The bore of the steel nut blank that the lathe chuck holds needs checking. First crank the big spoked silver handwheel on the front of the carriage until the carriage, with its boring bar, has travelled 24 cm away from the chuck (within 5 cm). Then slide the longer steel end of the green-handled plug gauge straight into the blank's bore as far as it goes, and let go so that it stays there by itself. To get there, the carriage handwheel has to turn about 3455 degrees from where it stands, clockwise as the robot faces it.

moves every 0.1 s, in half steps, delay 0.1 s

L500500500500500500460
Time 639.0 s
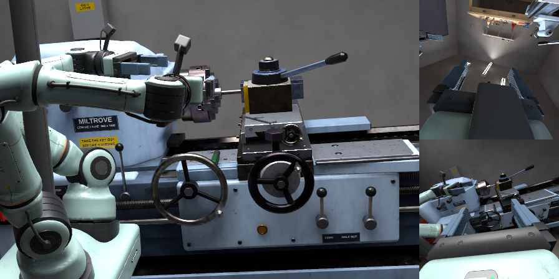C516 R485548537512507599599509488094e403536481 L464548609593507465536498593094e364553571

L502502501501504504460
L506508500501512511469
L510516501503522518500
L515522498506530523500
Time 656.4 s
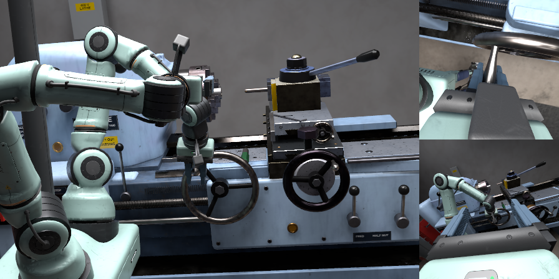C516 R484548537512507599599509488094e403536481 L482631621495593535599509491028e430535626

L655528484496500465500
L646560488497500470500
L626590490497502474500e613562526
L604610494498500479500e610570523
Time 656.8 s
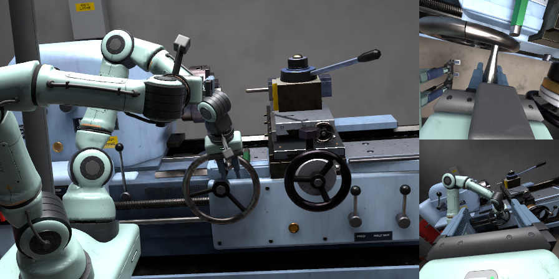C516 R484548537512507599599509488094e403536481 L507632618514593534599488491028e442539629

L576630496496500484500e605576519
L548642500497500491500e596578514
L516650503e584578511
L483650507499498502500e572576509
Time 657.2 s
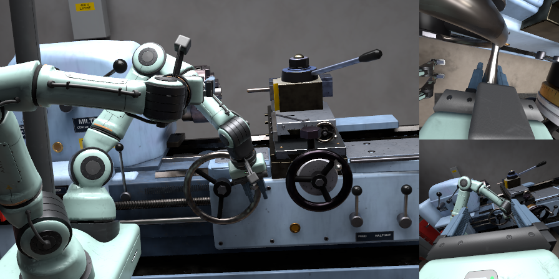C516 R485548537512507599599509488094e403536481 L523651617524591533597478491029e460551632

L447642511500498508500
L414626514500498513500
L385600515501498517500
L364572515502498521500
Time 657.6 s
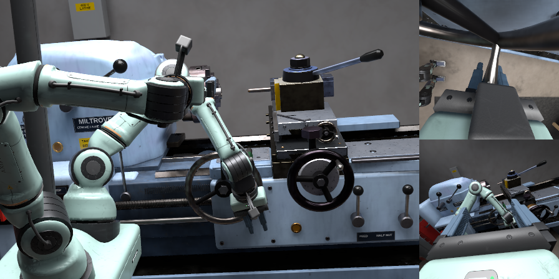C516 R485548537512507599599510488094e403536481 L518674619519592533598483491028e471563633

L352536514501500525500
L348504510501500530500
L355468510502500534500e459458511
L365438509501500538500
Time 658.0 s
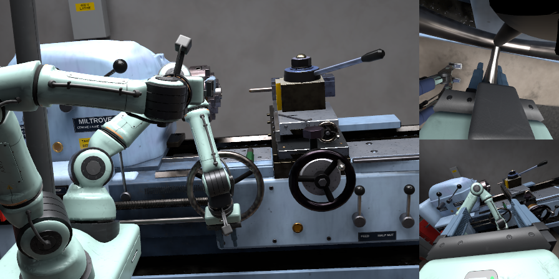C516 R485548537512507599599509488094e403536481 L495682621506594535600498491028e470564635

L388408506502500536500
L411386502503498532500
L448370499
L481364494
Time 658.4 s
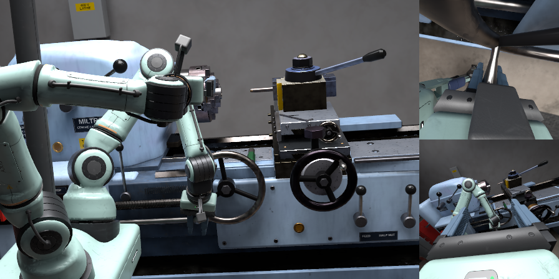C516 R485548537512507599599509488094e403536481 L475669623485592536598519491028e459552635

L517364491498500493500
L550370488498500480500
L580380485497500470500
L601396483496500463500
